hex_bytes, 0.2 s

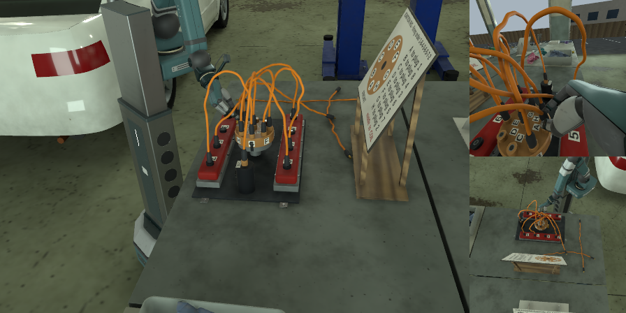R -41 651 1254, 67 72 -16, -27 4 -96, 1, tips 7 35 123, 17 58 125, 7 45 63. Base. Camera 1660, -4 55 84, 100 7 0

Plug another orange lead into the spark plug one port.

800800800800800800FFF800800800800800800800800800800800800
